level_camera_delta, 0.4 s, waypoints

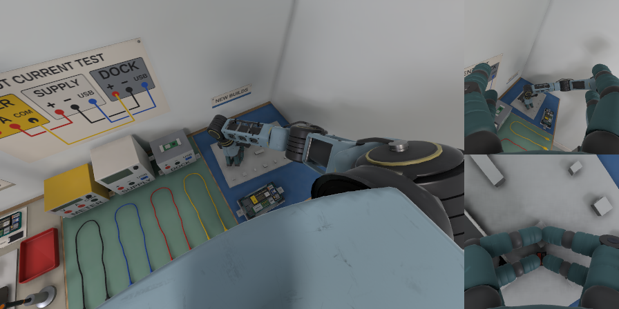R 33 711 384, 36 93 -9, -24 0 -97, 0, tips 19 -6 110, 19 7 110, -19 9 110, -19 -9 110. L -451 69 113, 73 7 68, 65 -40 -65, 112, tips 19 66 131, 19 -66 131, -19 -66 131, -19 66 131. Base. Head -28 60. Camera 720, 0 87 50, 100 0 0

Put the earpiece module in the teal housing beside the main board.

R501491500501499499501t500502497i500495495m500494494r500506494 L500500501 B501500500 E501499
